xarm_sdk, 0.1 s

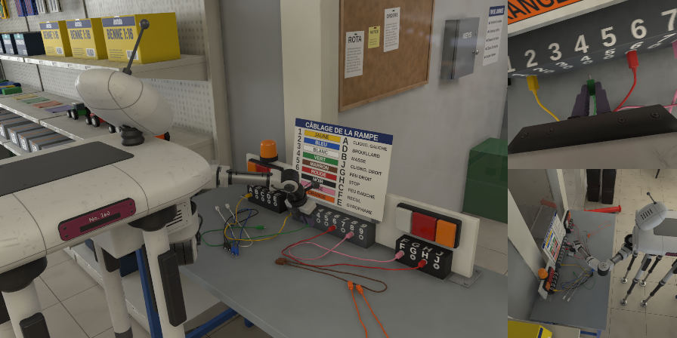R 830 37 51, 44 0 -90, -2 -100 -1, 12. Base. Camera -255 -865 800, 63 69 -35, 72 -69 -6
arm.set_servo_cartesian([829.6, 36.7, 51.3, -179.5, -26.0, -1.5])
arm.set_gripper_position(92)
base.move(0.0, 0.0, 0.0)

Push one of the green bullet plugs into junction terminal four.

arm.set_servo_cartesian([839.4, 35.0, 49.3, -179.6, -26.0, -1.5])
arm.set_gripper_position(0)
